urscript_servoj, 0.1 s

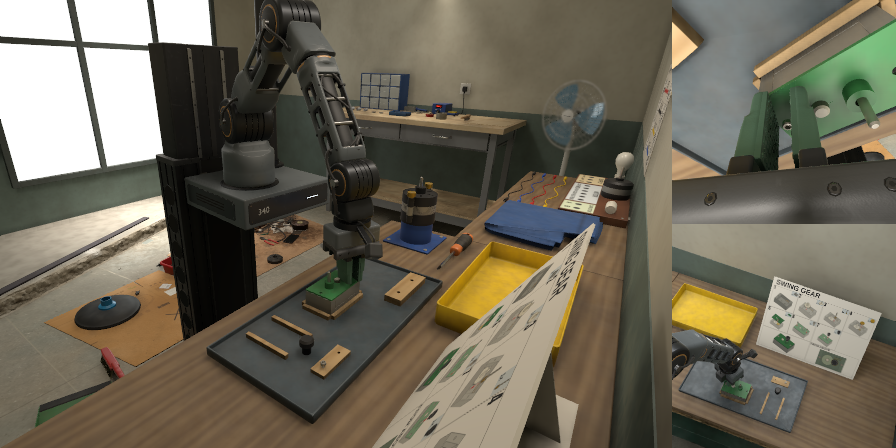R joints 12 42 104 0 34 6, 506 -94 60, 0 0 -100, -31 -95 0, 13. Torso joints 535. Base. Camera 932 -618 432, -62 69 -37, 74 67 2
servoj([0.2087, 0.7378, 1.8104, 0.0011, 0.5919, 0.1006])
rq_move(219)
set_torso([0.535])
set_base([0.000, 0.000, 0.0000])

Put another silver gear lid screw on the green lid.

servoj([0.2097, 0.7247, 1.8129, 0.0012, 0.6026, 0.0992])
rq_move(195)
set_base([0.000, 0.000, 0.0002])
